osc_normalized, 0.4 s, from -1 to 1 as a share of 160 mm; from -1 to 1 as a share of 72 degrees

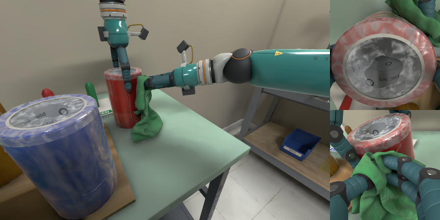R 567 36 141, 34 90 -26, 88 -40 -24, 0, tips 0 -10 144, 12 5 145, -12 5 145. L 591 104 147, 1 0 -100, -93 -37 -1, 98, tips 0 57 146, 12 -58 147, -12 -58 146. Base. Head -2 30. Camera 198 -3 265, 87 -3 -50, -3 -100 0

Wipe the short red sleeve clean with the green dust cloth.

[-0.007, -0.013, -0.331, 0.000, 0.000, 0.000, 1.00, 0.000, 0.000, 0.000, 0.000, 0.000, 0.000, 0.000, 0.000, 0.000, 0.000, 0.001, 0.000, 0.003, 0.002, 0.591, -0.31, 0.000, 0.000, 0.000, 0.000, 0.000, 0.000, 0.000, 0.000, 0.000, 0.000, 0.000, 0.000, 0.000, 0.000]
